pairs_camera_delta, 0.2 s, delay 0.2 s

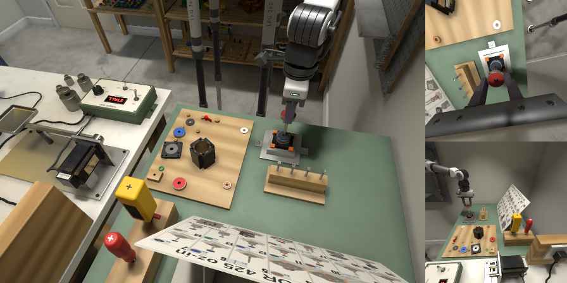R 192 -73 638, 7 62 78, 28 -76 58, 37. Base. Camera 612, -7 -62 -78

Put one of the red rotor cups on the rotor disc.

position x=+4 y=+34 z=+42 rotation rx=+0.0 ry=+0.0 rz=+0.1 grip=-4 | base forward=+0 left=+0 turn_left=+0.0
